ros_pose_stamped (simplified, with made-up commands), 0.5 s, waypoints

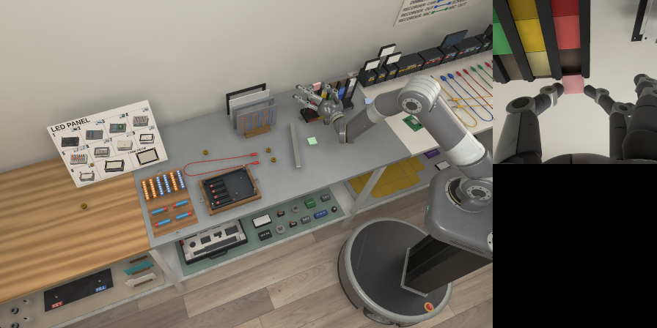R 725 -328 218, 70 -72 5, 71 69 13, 36, tips 0 -33 176, 30 109 168, 0 27 178, -30 110 168. Base. Camera 571 852 1334, 22 -50 -84, -92 -40 0
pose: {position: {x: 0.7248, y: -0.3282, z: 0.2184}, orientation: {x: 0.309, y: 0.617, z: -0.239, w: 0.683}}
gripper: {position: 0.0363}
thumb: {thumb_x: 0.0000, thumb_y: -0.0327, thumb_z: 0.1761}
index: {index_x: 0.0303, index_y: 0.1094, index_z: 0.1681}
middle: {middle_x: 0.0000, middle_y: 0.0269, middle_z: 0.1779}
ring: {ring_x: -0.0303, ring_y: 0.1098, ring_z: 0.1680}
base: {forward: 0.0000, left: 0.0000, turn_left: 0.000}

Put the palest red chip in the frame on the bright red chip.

pose: {position: {x: 0.7249, y: -0.3283, z: 0.2145}, orientation: {x: 0.309, y: 0.617, z: -0.239, w: 0.683}}
gripper: {position: 0.0368}
thumb: {thumb_x: 0.0000, thumb_y: -0.0337, thumb_z: 0.1761}
index: {index_x: 0.0303, index_y: 0.1091, index_z: 0.1686}
middle: {middle_x: 0.0000, middle_y: 0.0281, middle_z: 0.1780}
base: {forward: 0.0000, left: 0.0000, turn_left: -0.001}
